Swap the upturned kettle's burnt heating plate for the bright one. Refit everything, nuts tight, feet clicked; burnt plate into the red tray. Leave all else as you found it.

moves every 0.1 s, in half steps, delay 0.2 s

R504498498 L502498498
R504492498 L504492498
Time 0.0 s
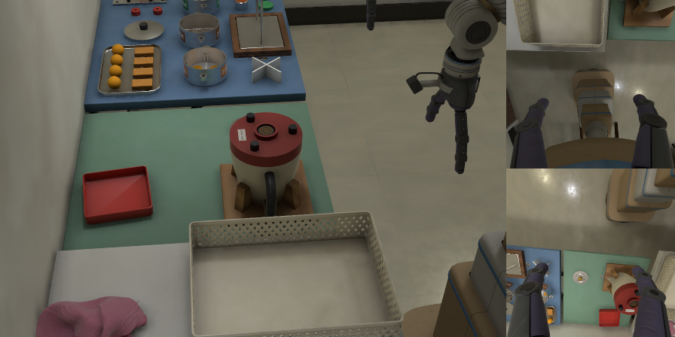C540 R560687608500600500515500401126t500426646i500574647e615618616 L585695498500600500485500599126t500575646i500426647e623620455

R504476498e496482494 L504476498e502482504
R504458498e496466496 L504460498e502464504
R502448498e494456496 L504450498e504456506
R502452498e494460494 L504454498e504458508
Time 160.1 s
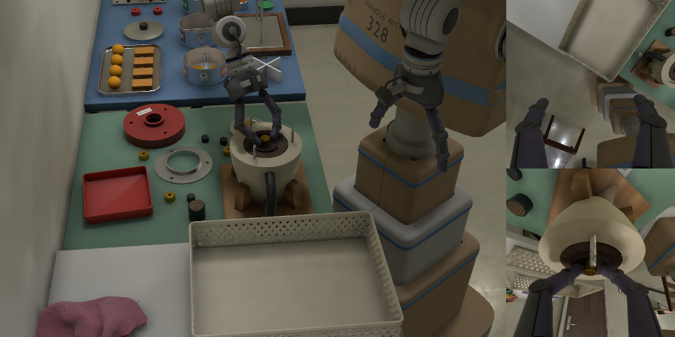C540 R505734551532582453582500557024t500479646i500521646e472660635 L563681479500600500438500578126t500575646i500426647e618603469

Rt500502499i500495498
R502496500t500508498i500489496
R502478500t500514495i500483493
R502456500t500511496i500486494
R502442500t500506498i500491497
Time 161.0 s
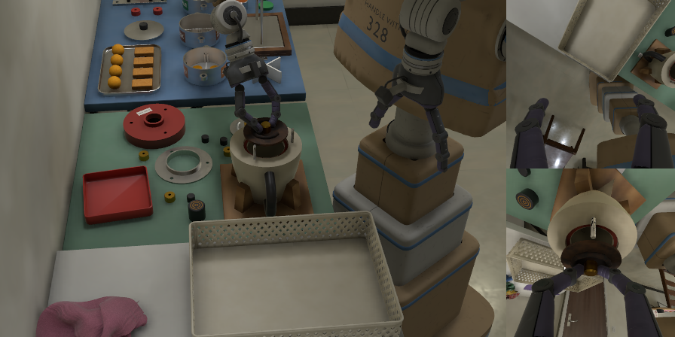C540 R505724551532582453582500557017t500483646i500517646e472654636 L563681479500600500438500578126t500575646i500426647e618603469

R428480498500540500500t500511496i500484494
R412492497500550498500t500512495i500483492
R400496495500552500500i500483493
R396500495500554502500t500513495i500482493
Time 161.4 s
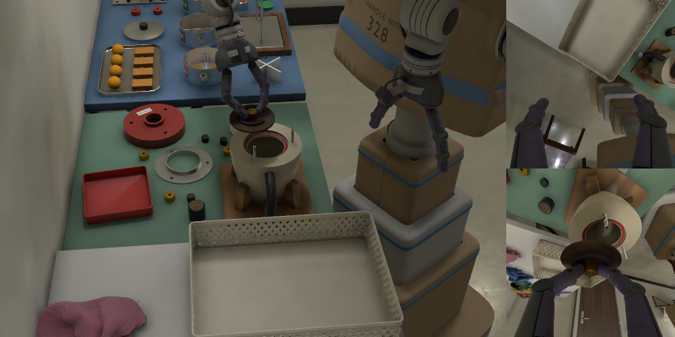C540 R496716550525582449590500544017t500483645i500516646e474650640 L563681479500600500438500578126t500575646i500426647e618603469

R400502493500554502500
R400504493500554500500
R400508493500554500500
R404522493500554502500
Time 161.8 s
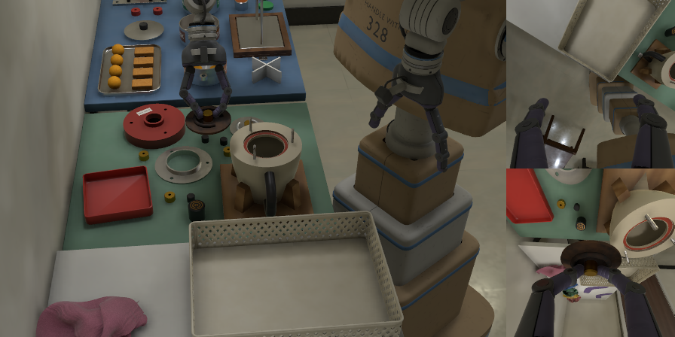C540 R472717549503582444600500505016t500483645i500516646e474651643 L563681479500600500437500578126t500575646i500426647e618603469

R410538493500556502500e492510462
R416552492500556502500e488518453
R422562492502554502500
R426568494502554502500
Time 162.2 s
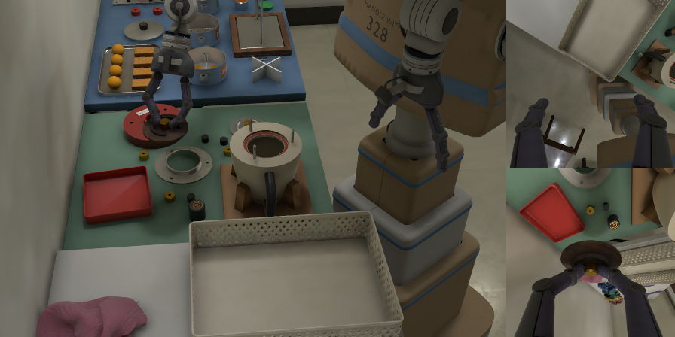C540 R453721548484583446595499470016t500484645i500516646e473653638 L563681479500600500438500578126t500575646i500426647e618603469

R426568494500554502500
R432564492500550502500
R440560493500546502500
R464546496500530504500
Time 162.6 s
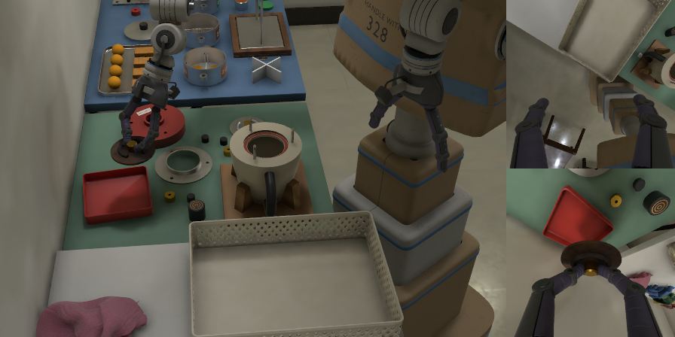C540 R434735547464583458575499434016t500484645i500517646e471660626 L563681479500600500438500578126t500575646i500426647e618603469

R486532499500512504500
R498516500500504502500
R504504500
hold
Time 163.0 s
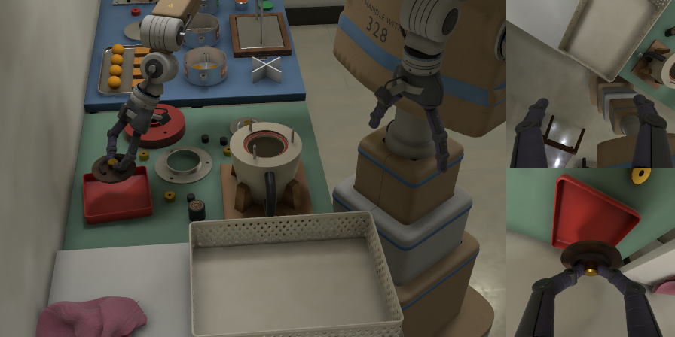C540 R422748546453583469554500416016t500484645i500517646e473667616 L563681479500600500438500578126t500575646i500426647e619603469

hold
hold
hold
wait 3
R500524504
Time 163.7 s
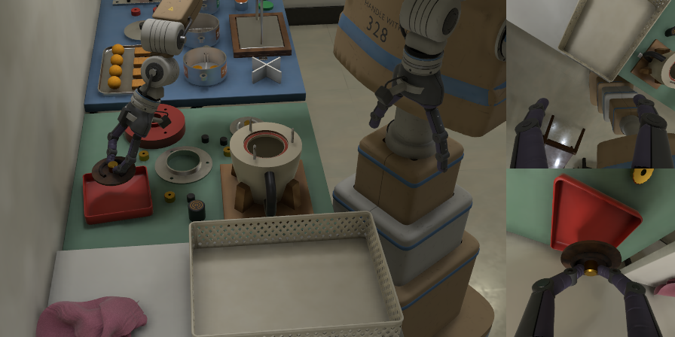C540 R423749546453583469554500416016t500484645i500517646e473668615 L563681479500600500437500578126t500575646i500426647e618603469

R498554508
R500574508
R502578506
R504562502
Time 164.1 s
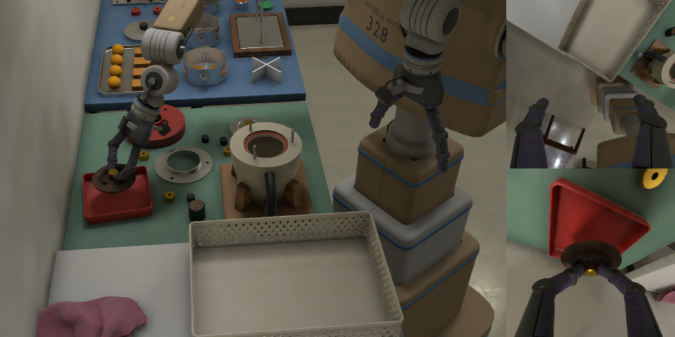C540 R422757546453583470554500416016t500484645i500517646e473671614 L563681479500600500438500578126t500575646i500426647e618603469

R504538502
R504518502
hold
hold
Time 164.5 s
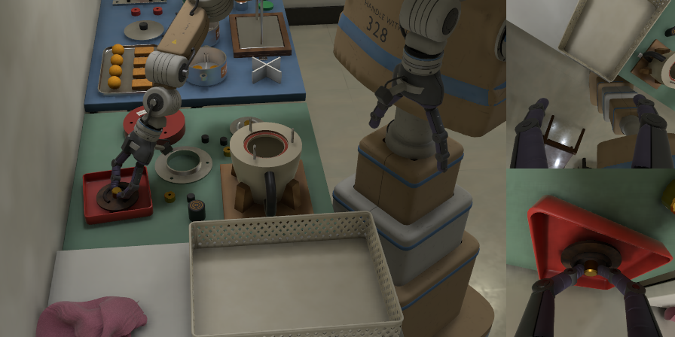C540 R422769547453583469554500416016t500484645i500517646e476680611 L563681479500600500438500578126t500575646i500426647e618603469

hold
Rt500506498i500490497
Rt500499500i500499500
R502496500t500498500i500502500e501494490
R502490500t500496500i500504500
R504468502t500494500i500506500
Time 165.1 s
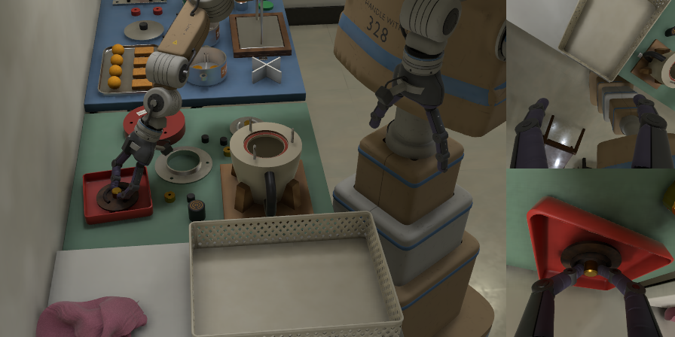C540 R422770547452582469554500416018t500482646i500517647e476681611 L563681479500600500438500578126t500575646i500426647e618603469

R508444506t500494500
R529442526502504494500t500496500
R554454547507506488500
R571476562507508484500
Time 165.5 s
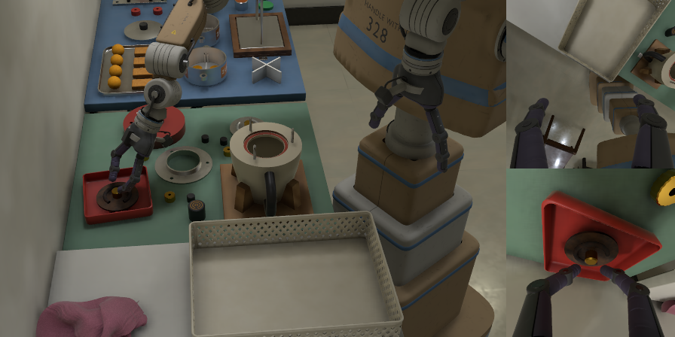C540 R423762548453583470554500416030t500476646i500523647e475676613 L563681479500600500438500578126t500575646i500426647e618603469

R579492568507510482500
R580498570509510480500e498486542
R582500572509510480500e500486538
R582502574509510480500e502490540
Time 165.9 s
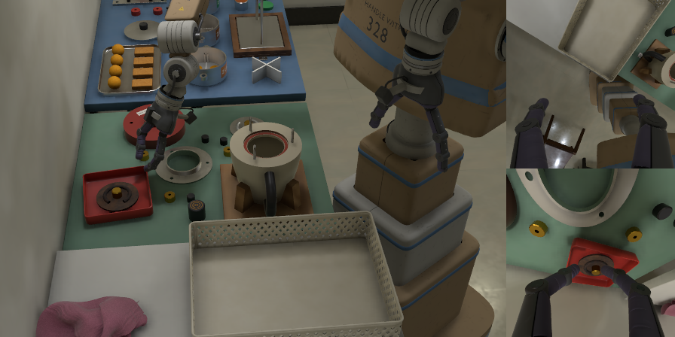C540 R439758561461589476548498412032t500475646i500524647e472671626 L563681479500600500437500578126t500575646i500426647e618603469

R582502572509510480500
R582500572509512480500
R582500572509512480500
R582502572509510480500
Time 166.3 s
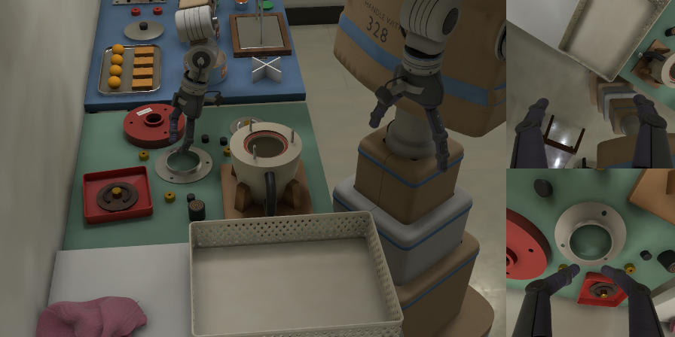C540 R456759577472595484541497409032t500475646i500524647e473668636 L563681479500600500438500578126t500575646i500426647e618603469

R582504572509510480500
R584502572509510480500
R584502572509510480500e510492535
R580502570509510480500
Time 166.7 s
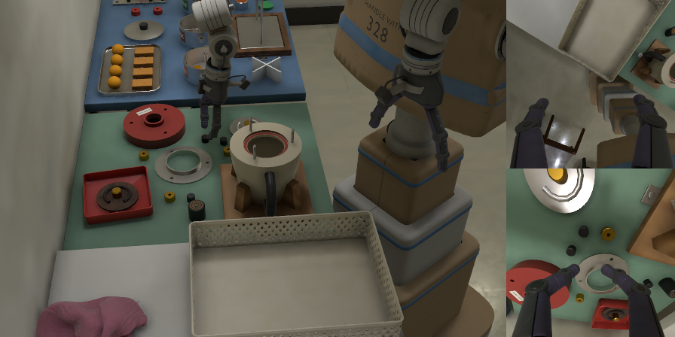C540 R474760593484598491533497406032t500475646i500524647e475668645 L563681479500600500438500578126t500575646i500426647e618603469

R579500568509510482500
R565500555509508484500
R548500541507506488500
R527498521
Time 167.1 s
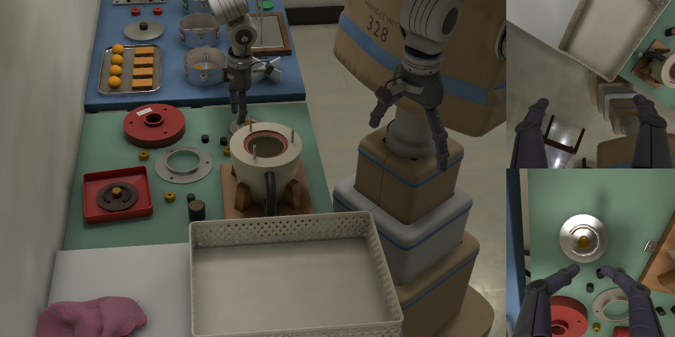C540 R491760608496600498526499403032t500475646i500524647e478667654 L563681479500600500438500578126t500575646i500426647e618603469

R510498507
R502498500500500498500
hold
hold
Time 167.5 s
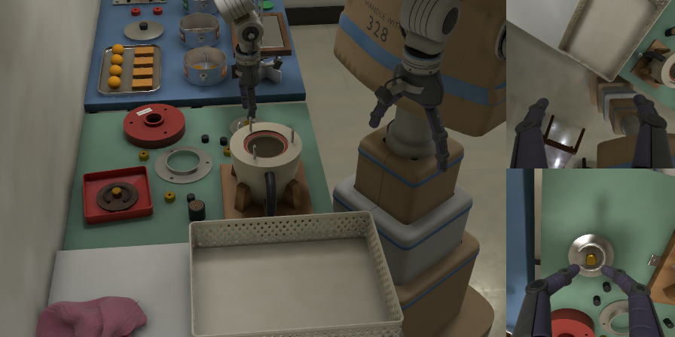C540 R496760612500600500524500403032t500475646i500524647e480668657 L563681479500600500438500578126t500575646i500426647e618603469

hold
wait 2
R504512500t500501500i500497499
R506526500t500505499i500491498
R506528500t500502500i500497499
